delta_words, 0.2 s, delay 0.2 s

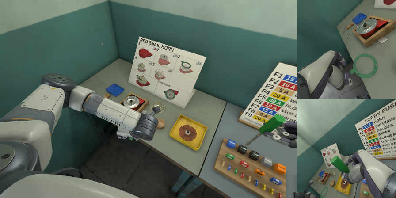R 374 385 219, -83 31 46, 48 0 88, 11, tips 15 29 124, 15 65 125, 7 45 63, -10 43 56, -22 42 51. L -86 612 319, 0 100 0, 83 0 -56, 13, tips 17 -27 107, 18 -67 108, 6 -43 74, -10 -40 66, -21 -39 59. Base. Head 24 48. Camera 646, 0 74 67, 100 0 0

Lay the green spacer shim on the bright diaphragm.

R right 0 close 11t502512497i502487496m500500500r500500500l500500500 L down 12 near 1 tipaway 0t500500500i499500500m500500500r500500500l500500500 B500500500 E499500
